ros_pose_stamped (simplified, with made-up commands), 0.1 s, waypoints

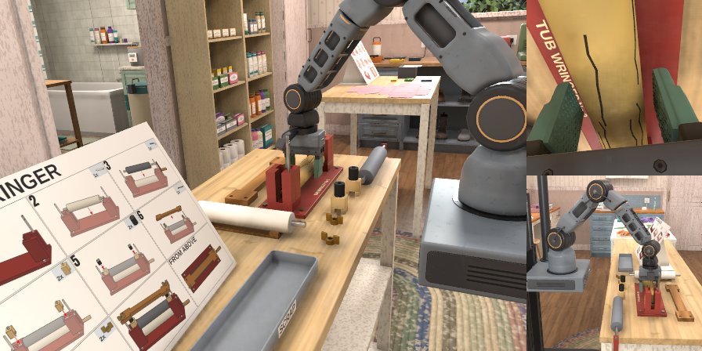R 487 -154 52, 0 0 -100, 100 -1 0, 62. Base. Camera 145 838 420, 40 -85 -34, -91 -40 -6
pose: {position: {x: 0.4875, y: -0.1544, z: 0.0516}, orientation: {x: -0.709, y: -0.705, z: 0.000, w: 0.001}}
gripper: {position: 0.0616}
base: {forward: 0.0000, left: 0.0000, turn_left: 0.000}

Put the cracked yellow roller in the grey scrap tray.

pose: {position: {x: 0.4874, y: -0.1542, z: 0.0528}, orientation: {x: -0.708, y: -0.706, z: -0.001, w: 0.002}}
gripper: {position: 0.0216}
